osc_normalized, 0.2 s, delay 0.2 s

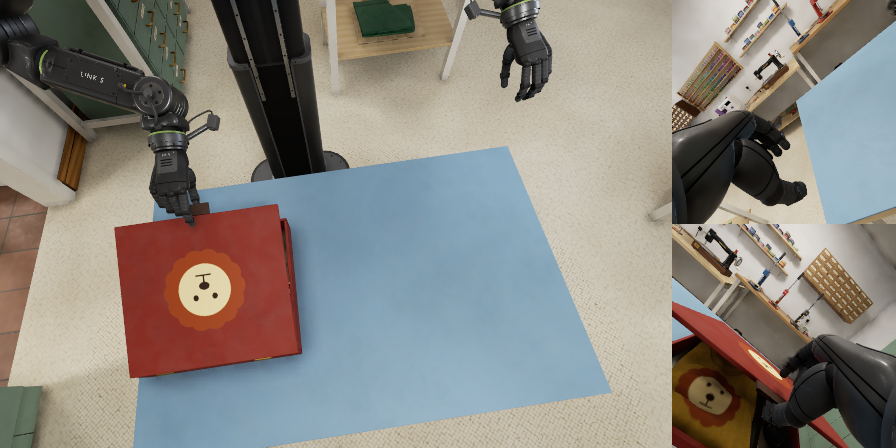R 415 -137 970, 44 1 -90, 90 2 44, 22, tips 12 15 105, 13 64 106, 5 36 62, -8 34 56, -18 33 50. L 237 509 999, 25 6 -97, -95 -19 -26, 40, tips 12 -13 104, 18 -66 105, 3 -66 105, -10 -66 102, -23 -68 92. Base. Camera 719 117 1529, -40 1 -91, 11 99 -4

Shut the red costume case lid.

[-0.027, -0.005, -0.080, 0.001, -0.027, 0.001, 0.47, 0.000, 0.000, 0.000, 0.000, 0.000, 0.000, 0.000, 0.000, 0.000, 0.000, 0.000, 0.000, 0.000, 0.000, 0.000, 0.000, 0.000, 0.000, 0.000, 0.000, 0.000, 0.00, 0.000, 0.000, 0.000, 0.000, 0.000, 0.000, 0.000, 0.000, 0.000, 0.000, 0.000, 0.000, 0.000, 0.000, 0.000, 0.000, 0.000, 0.000]
